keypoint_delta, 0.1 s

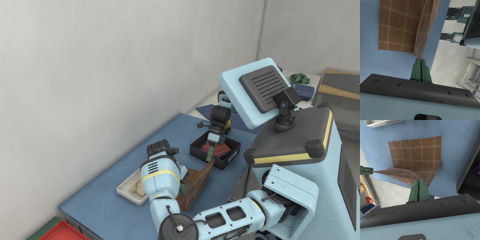R 128 698 853, -24 90 -36, 28 42 86, 2. L 7 704 665, 39 92 -1, 79 -34 -51, 2. Base. Camera 821, 0 50 86, 100 1 0

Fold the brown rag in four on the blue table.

R510504494502500501498496494 L511501493494504504500500499 B500500500
